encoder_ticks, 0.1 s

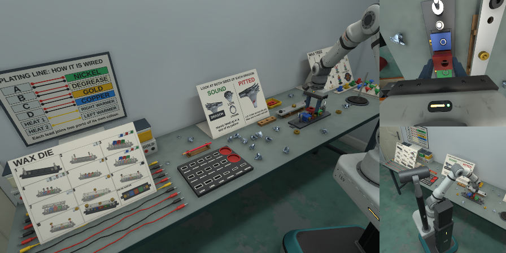R joints 92 33 105 0 42 -118, 38 -524 75, 0 0 -100, 44 -90 0, 47. Torso joints 466. Base. Camera 722 513 670, 1 -85 -53, -100 4 -9
3099,2425,3246,2046,2522,702,47,466,0,0,2048

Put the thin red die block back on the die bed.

3099,2428,3248,2047,2515,701,41,466,0,0,2048
